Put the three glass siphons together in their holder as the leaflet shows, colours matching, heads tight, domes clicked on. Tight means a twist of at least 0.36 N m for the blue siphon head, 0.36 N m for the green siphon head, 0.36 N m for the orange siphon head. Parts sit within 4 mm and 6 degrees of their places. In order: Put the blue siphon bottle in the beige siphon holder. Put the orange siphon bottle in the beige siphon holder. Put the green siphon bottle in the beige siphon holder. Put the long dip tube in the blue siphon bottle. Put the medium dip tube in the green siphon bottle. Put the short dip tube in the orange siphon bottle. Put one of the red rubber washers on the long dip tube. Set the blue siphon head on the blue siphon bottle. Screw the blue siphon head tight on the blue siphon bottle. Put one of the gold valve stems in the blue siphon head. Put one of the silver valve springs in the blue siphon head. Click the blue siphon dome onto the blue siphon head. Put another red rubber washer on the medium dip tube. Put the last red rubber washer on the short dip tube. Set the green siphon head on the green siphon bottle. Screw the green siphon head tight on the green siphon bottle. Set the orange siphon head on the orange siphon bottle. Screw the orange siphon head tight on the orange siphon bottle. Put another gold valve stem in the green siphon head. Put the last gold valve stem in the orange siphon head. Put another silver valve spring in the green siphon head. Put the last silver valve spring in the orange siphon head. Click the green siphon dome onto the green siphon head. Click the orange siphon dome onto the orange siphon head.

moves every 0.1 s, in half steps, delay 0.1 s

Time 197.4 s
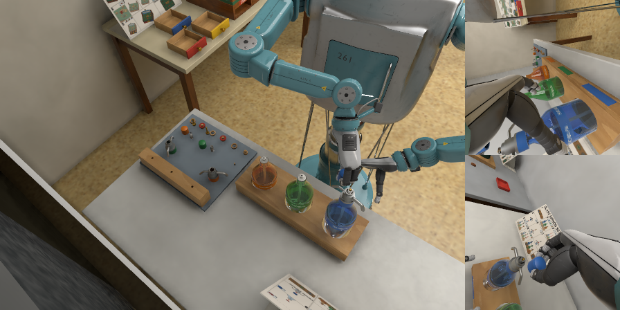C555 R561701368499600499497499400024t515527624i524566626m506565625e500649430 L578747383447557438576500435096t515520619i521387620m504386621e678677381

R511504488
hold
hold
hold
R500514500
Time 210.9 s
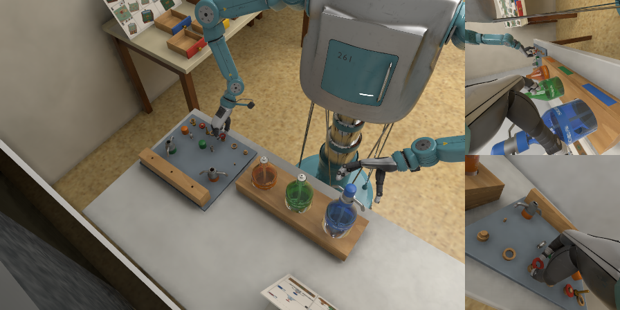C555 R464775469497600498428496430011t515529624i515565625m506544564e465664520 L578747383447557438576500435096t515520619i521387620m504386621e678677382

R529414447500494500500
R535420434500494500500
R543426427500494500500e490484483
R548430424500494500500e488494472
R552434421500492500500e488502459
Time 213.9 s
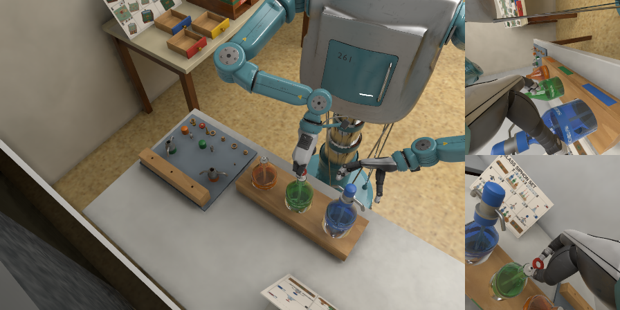C555 R533728389499600497448497414012t514529624i515565625m506545562e483669447 L578747383447557438576500435096t515520619i521387620m504386621e678677382

R500524500
R500518500t502510498e504502498
R500516500
hold
R500504500
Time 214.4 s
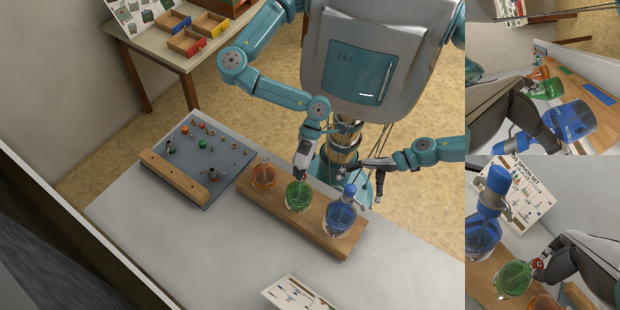C555 R533734389498600497448496414012t515528624i515565625m506545562e484670447 L578747383447557438576500435096t515520619i521387620m504386621e678677382

hold
hold
hold
Rt501506499i500495499
Rt500499500i500499500
Ri500501500
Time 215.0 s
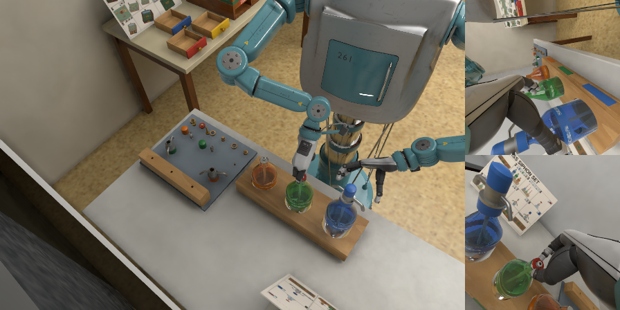C555 R533734389499600497448496414014t514527625i515565626m506545562e484670447 L578747383447557438576500435096t515520619i521387620m504386621e678677382

Rt500498500i500502500
Rt500498500i500502500
Rt500498500i500503500
Rt500495500i500506500m500499504
Rt501495500m500499506
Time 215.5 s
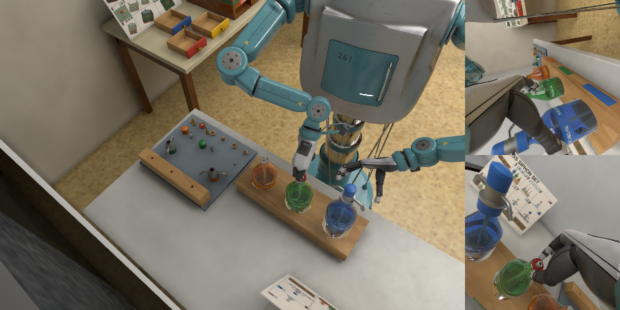C555 R533734389499600497448496414018t514524625i515569626m506545563e484670447 L578747383447557438576500435096t515520619i521387620m504386621e678677382

hold
Rm500500506
Rm500500505
Rm500499505
hold
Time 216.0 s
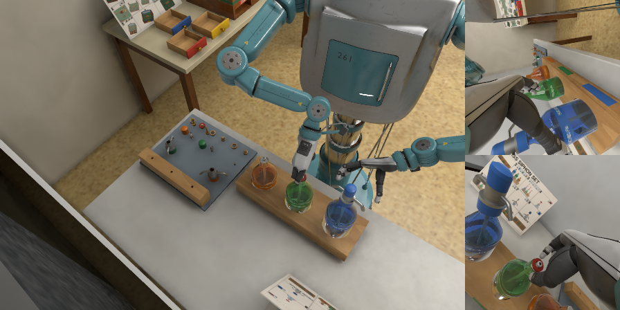C555 R533734389499600497448496414023t515520625i515573626m506544572e484670447 L578747383447557438576500435096t515520619i521387620m504386621e678677382

hold
R500484500
R499470502t500499500i500501500
R491470509
R480482518502502501500
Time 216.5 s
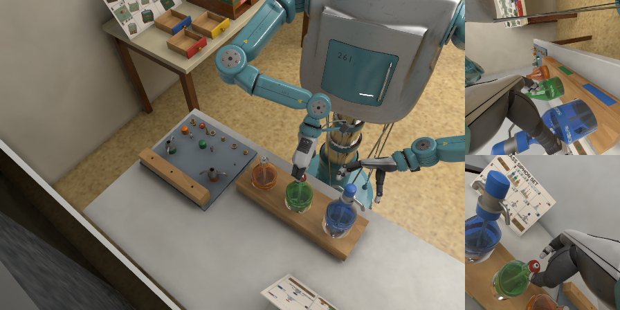C555 R533730390499600497448496414024t515520625i515574626m506543574e483668448 L578747383447557438576500435096t515520619i521387620m504386621e678677382

R461494533502508501500
R441504551500512500500e456494550
R426510568500514500500e448492569
R419512575500516500500e447492580
R419514577500518500500
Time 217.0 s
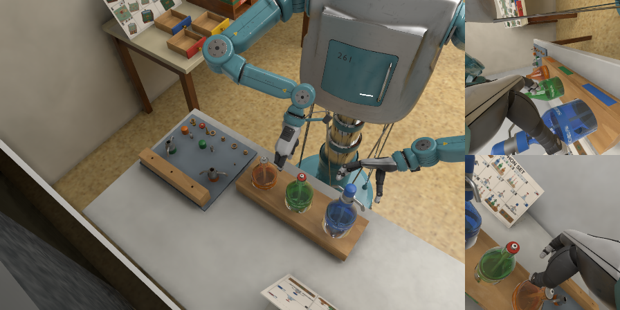C555 R515731406498600497438496421024t515520625i515574626m506543574e471667462 L578747383446557438576500435096t515520619i521387620m504386621e678677382

R419518577502520501500
R419518577502520501500
R421520579502520501500e471488595
R423522580500520500500e478480592
R423524580500522500500
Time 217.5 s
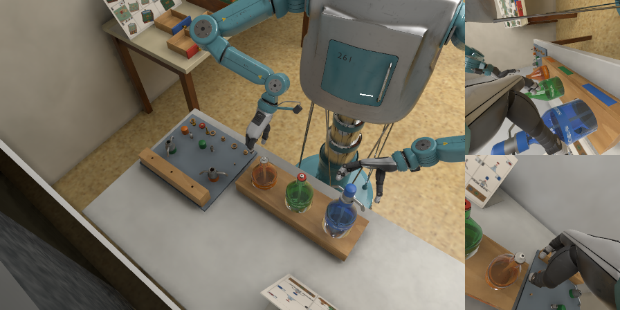C555 R496735424497600497426496432024t515520625i515574626m506543574e462664487 L578747383446557438576500435096t515520619i521387620m504386621e678677382

R423524580500520500500
R424526581502518501500
R425528579502518501500
R427530581500518500500
R427530581500516500500
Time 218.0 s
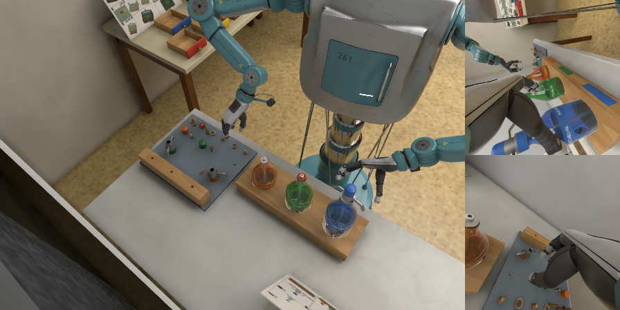C555 R476742445497600498416496446024t515520625i515574626m506543574e462659512 L578747383446557438576500435096t515520619i521387620m504386621e678677382

R429532582500514500500
R429534582500514500500
R429536582500514500500
R431538581502512501500
R433540582500510503500
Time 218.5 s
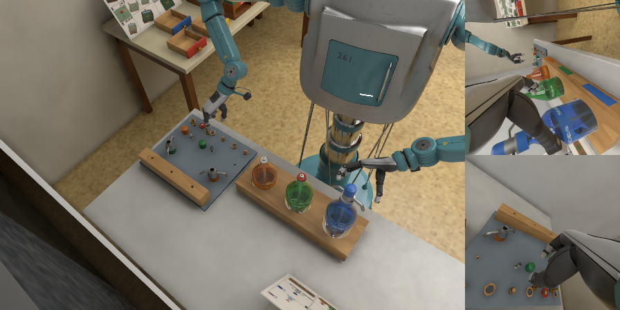C555 R457751467497600499410497457024t515520625i515574626m506543574e466653528 L578747383447557438576500435096t515520619i521387620m504386621e678677382

R434544581499508502500
R438548579500508500500
R444554573500508500500
R453558562
R471552541500502500500
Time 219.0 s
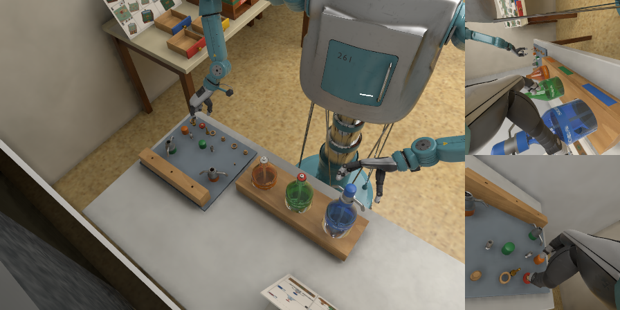C555 R441765486496600499407496463024t515520625i515574626m506543574e467654530 L578747383447557438576500435096t515520619i521387620m504386621e678677382

R486540519500502500500
R495522506
hold
R501500498
hold
